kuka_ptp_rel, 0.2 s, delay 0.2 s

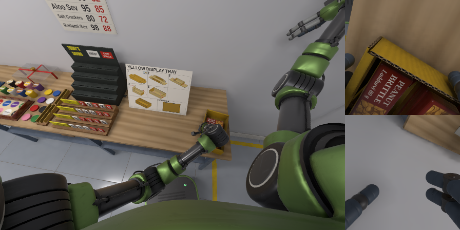R joints 42 72 68 0 -101 -138, 644 -648 471, 37 25 -89, -29 95 14, 55, tips 0 -37 145, 12 36 146, -12 35 147. L joints -65 19 93 -36 -92 -122, 357 -224 43, 0 0 -100, 100 1 0, 112, tips 0 64 146, 12 -64 147, -12 -65 146. Torso joints 598. Base. Camera 102 -12 769, 52 -6 -85, -12 -99 0

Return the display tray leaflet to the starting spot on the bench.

R: PTP_REL {A1 -0.01, A2 0.02, A3 -0.09, A4 -0.01, A5 0.06, A6 0.00}
R: GRIP(55.8)
L: PTP_REL {A1 0.02, A2 0.02, A3 -0.05, A4 0.01, A5 0.02, A6 0.00}
L: GRIP(109.2)
L: SET_middle({middle_x 0.0, middle_y 1.3, middle_z 0.0})
